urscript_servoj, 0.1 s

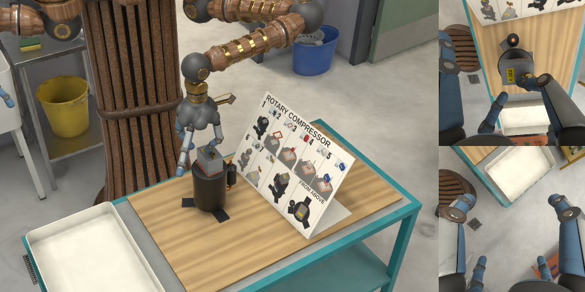R joints 93 101 -63 112 112 -93 94, 532 -514 443, 25 13 -96, 37 -93 -3, 195, tips 0 -110 179, 109 0 179, 0 109 179, -109 0 179. L joints 40 103 -89 113 -78 86 127, 606 102 260, 1 0 -100, 59 81 0, 31, tips 0 25 179, 144 0 160, 0 -26 179, -146 0 157. Torso joints 344. Base. Camera 1860 -165 1359, -73 19 -65, 26 97 -1
servoj([1.6252, 1.7579, -1.1019, 1.9620, 1.9462, -1.6310, 1.6454]) # right
rq_move(0) # right
set_thumb([0.000, -0.110, 0.179]) # right
set_index([0.109, 0.000, 0.179]) # right
set_middle([0.000, 0.109, 0.179]) # right
set_ring([-0.109, 0.000, 0.179]) # right
servoj([0.6935, 1.8005, -1.5478, 1.9755, -1.3593, 1.4985, 2.2233]) # left
rq_move(214) # left
set_thumb([0.000, 0.025, 0.179]) # left
set_index([0.144, 0.000, 0.160]) # left
set_middle([0.000, -0.026, 0.179]) # left
set_ring([-0.146, 0.000, 0.157]) # left
set_torso([0.344])
set_base([0.000, 0.000, 0.0000])

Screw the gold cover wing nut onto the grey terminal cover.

servoj([1.6233, 1.7585, -1.1029, 1.9614, 1.9456, -1.6305, 1.6464]) # right
servoj([0.7275, 1.8122, -1.5575, 1.9806, -1.3521, 1.4865, 2.3575]) # left
rq_move(215) # left
set_index([0.147, 0.000, 0.157]) # left
set_ring([-0.145, 0.000, 0.158]) # left
set_base([0.000, 0.000, 0.0001])
